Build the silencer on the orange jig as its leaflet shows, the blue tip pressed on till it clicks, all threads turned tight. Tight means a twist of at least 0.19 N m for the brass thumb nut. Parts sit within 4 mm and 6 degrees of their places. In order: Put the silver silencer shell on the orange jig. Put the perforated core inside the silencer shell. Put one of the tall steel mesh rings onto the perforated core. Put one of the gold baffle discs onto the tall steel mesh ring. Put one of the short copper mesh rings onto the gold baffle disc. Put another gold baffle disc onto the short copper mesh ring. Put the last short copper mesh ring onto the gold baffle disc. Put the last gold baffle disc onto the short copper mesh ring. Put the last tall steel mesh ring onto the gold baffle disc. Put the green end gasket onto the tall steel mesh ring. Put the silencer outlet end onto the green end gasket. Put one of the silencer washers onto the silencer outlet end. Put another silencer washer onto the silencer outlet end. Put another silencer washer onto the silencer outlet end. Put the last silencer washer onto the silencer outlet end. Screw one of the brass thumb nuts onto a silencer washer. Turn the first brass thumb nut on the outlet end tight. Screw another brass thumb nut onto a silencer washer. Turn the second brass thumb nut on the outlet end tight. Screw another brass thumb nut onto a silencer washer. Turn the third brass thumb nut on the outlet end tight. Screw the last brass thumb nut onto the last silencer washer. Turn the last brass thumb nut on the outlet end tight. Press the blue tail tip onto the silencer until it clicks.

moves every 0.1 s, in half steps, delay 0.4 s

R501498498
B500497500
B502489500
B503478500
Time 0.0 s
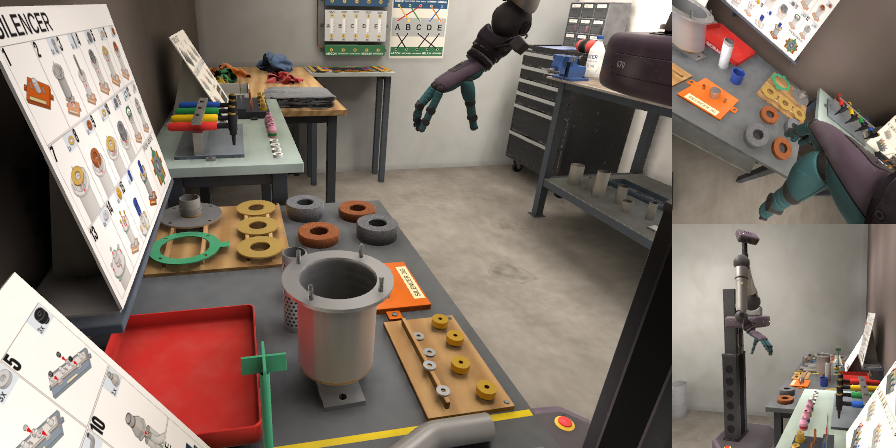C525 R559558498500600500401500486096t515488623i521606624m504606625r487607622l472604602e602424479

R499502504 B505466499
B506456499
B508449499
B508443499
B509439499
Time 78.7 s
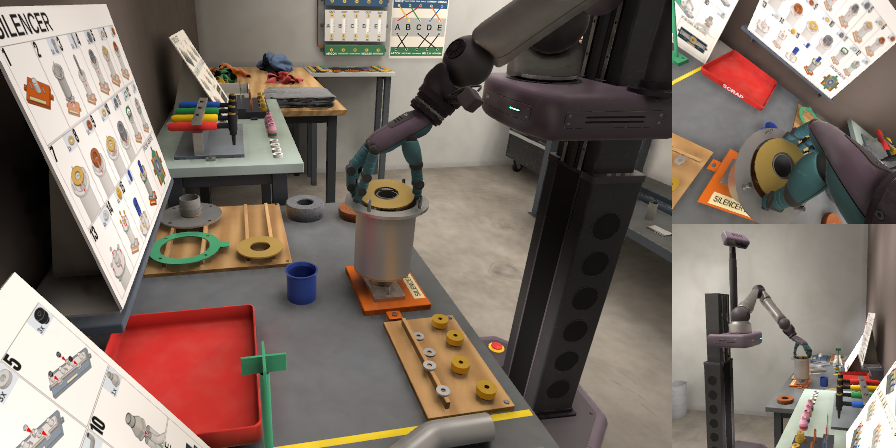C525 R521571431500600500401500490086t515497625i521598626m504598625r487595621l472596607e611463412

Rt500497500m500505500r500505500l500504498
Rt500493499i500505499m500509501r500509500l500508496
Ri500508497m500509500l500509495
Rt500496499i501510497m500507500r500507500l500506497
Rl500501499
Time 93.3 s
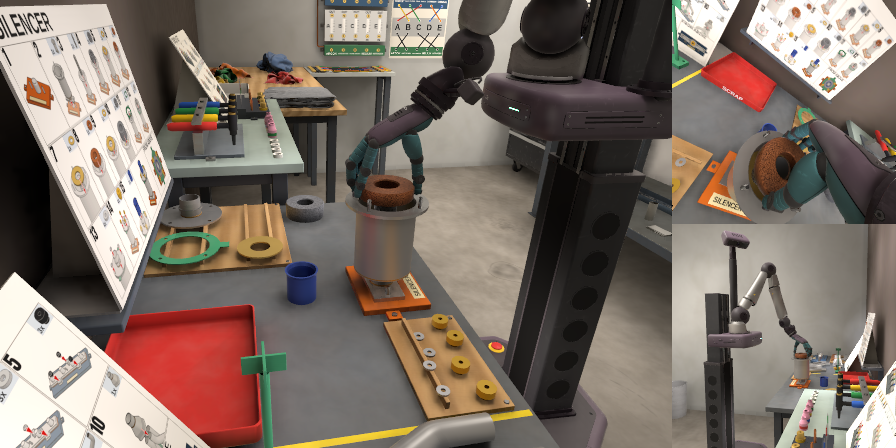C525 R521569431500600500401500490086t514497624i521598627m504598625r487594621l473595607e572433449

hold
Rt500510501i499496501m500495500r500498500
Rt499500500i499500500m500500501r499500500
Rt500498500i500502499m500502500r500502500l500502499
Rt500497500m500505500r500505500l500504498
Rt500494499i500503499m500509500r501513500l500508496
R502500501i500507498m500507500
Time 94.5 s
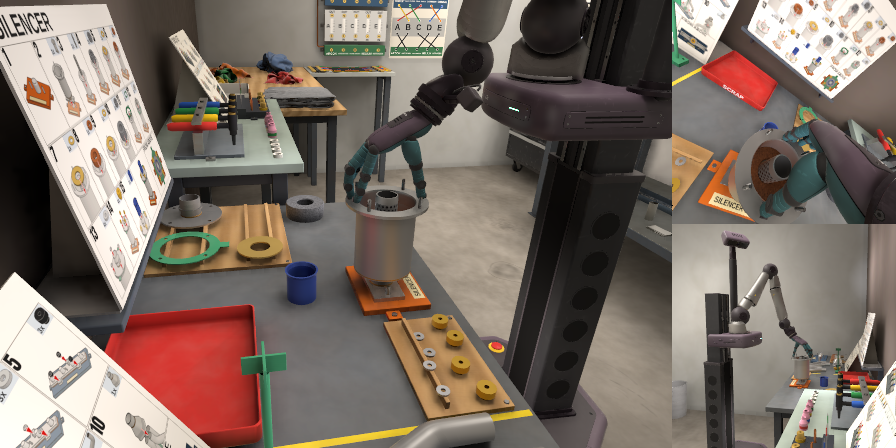C525 R521571431500600500401500490096t514488623i521601626m504606625r488607622l473602603e569434448

hold
Rm500499500
hold
R501490504
R501476504
R486460510500496500500
R459450524500488500500
R427458542500480500500
R400476558500474500500e443494575
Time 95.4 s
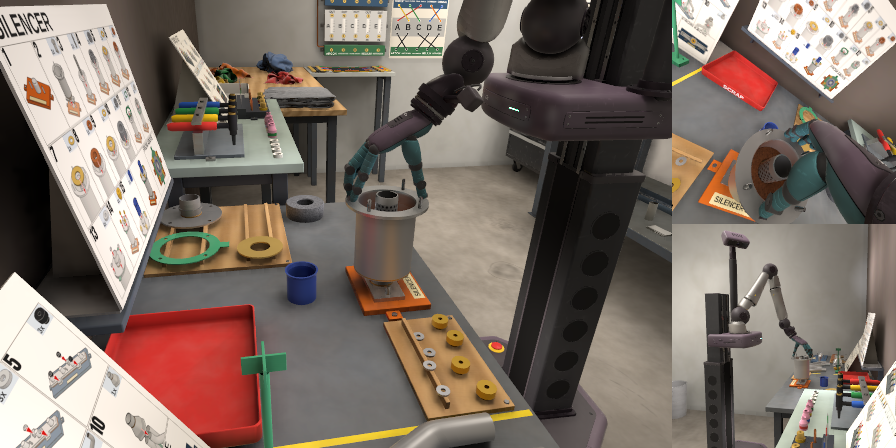C525 R521570431500600500401500490096t515488623i521605624m504606625r487607622l473601604e570434448

R388498566500472500500e413512581
R382518568500470500500e391528592
R386540566500470500500
R393564562500472500500
R404584557498474501500
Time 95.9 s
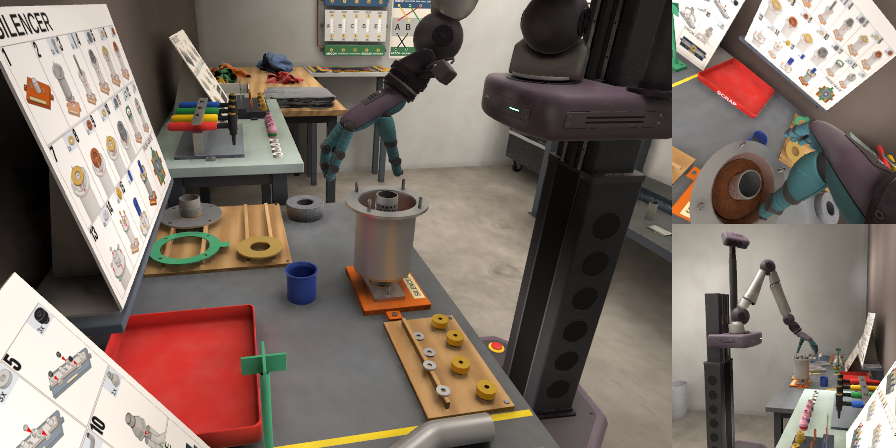C525 R509563437500600500402500478096t515488623i521605624m504606625r487607622l473601604e568430458

R413600550498476501500
R418606549499478502500
R422610546499478502500
R424610545499480502500
R425608545499480502500
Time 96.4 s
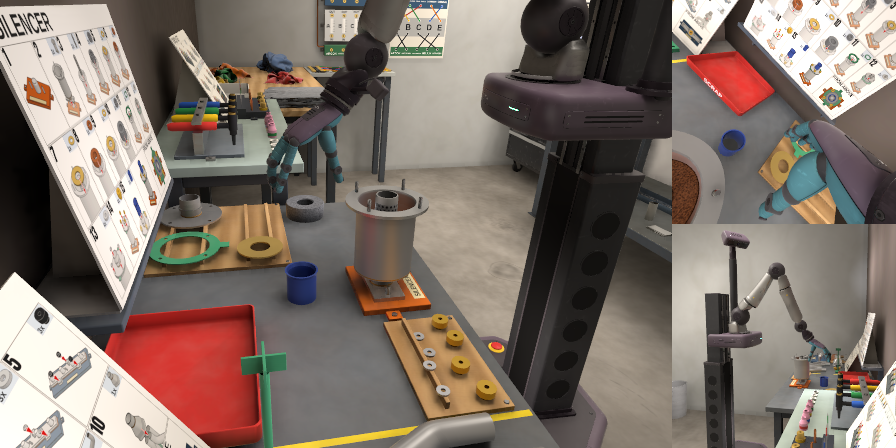C525 R486575449501600501409501459096t515488623i521605624m504606625r487607622l473601604e544440478

R433596540499482502500
R449574532498486501500
R466546520
R484522511501496502500
R495508504
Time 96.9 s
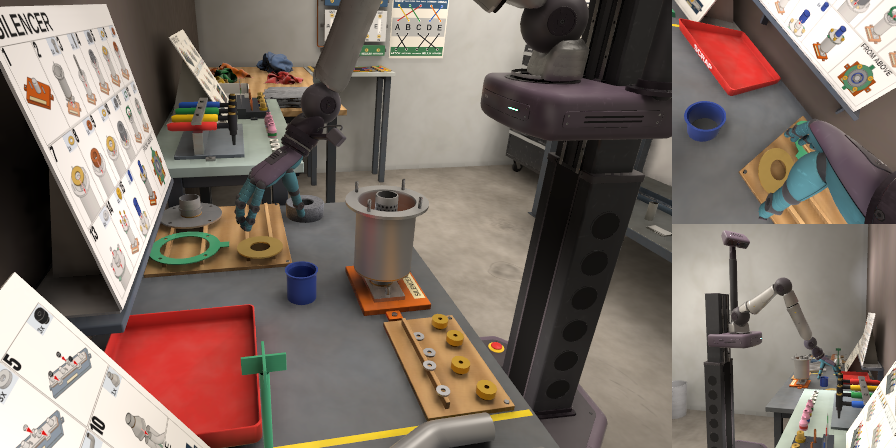C525 R469597458501600500416501445096t515488623i521605624m504606625r487607622l473601604e524465499

hold
R502500499500500500500
hold
hold
hold
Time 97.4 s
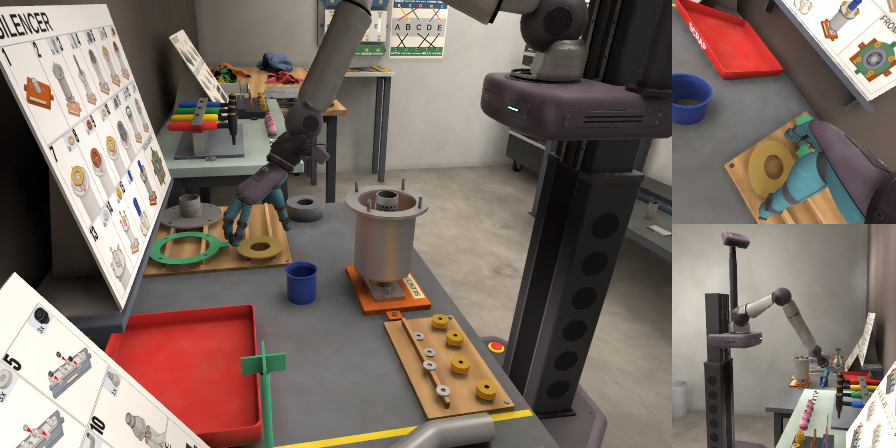C525 R463605462500600500419500441096t515488623i521605624m504606625r487607622l473601604e520479510

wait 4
R501498498
hold
hold
hold
R502508499
R501520498
R501530498
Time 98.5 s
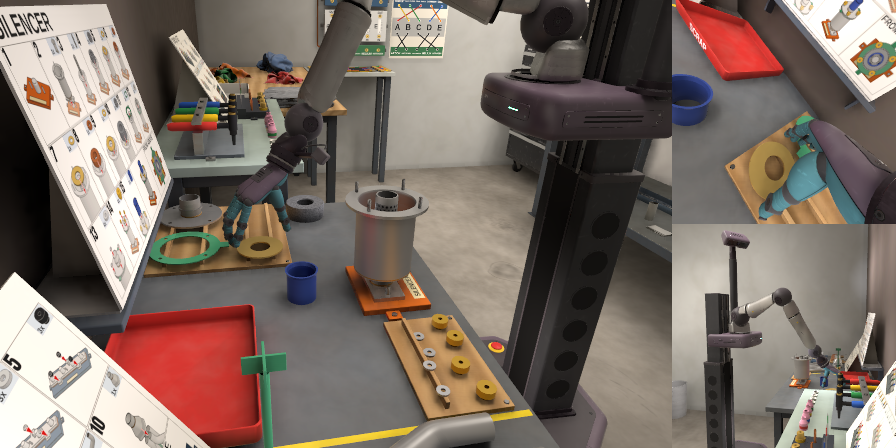C525 R463606461500600500419500441096t515488623i521605624m504606625r487607622l473601604e520479510

R502534499
R502530499
R502526499
hold
hold
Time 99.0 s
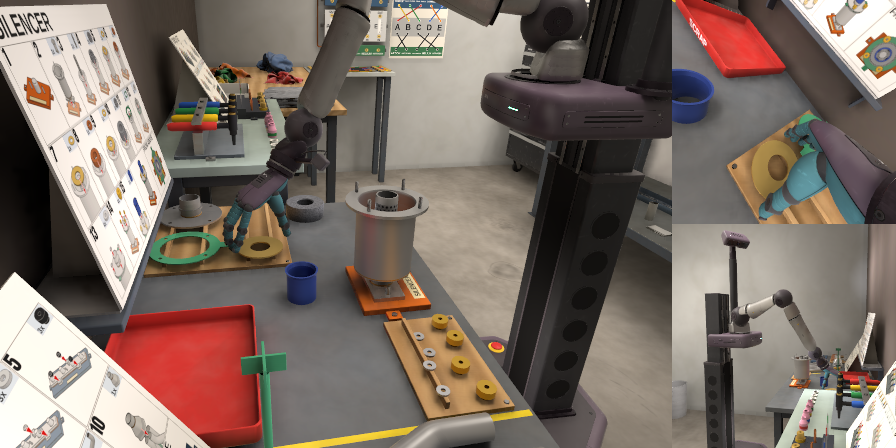C525 R463609461500600500419500441096t515488623i521605624m504606625r487607622l473601604e519481509

hold
hold
Rt500504501i500495501m500495500r500495500l499495503
hold
Rt500504501i500493501m500495500r500495500l500495502
